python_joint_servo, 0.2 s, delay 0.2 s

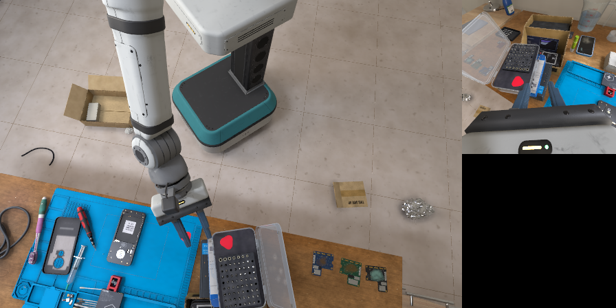R joints -51 50 97 123 25 37, 450 606 919, 16 75 -64, 98 -20 0, 37. Torso joints 553. Camera 389 642 1514, -17 -25 -95, -83 55 1
arm.servo_j([-0.890, 0.873, 1.693, 2.141, 0.430, 0.639])
arm.gripper.move(0.037)
torso.move(0.553)

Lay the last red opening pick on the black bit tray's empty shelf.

arm.servo_j([-0.765, 1.070, 1.548, 1.844, 0.592, 0.683])
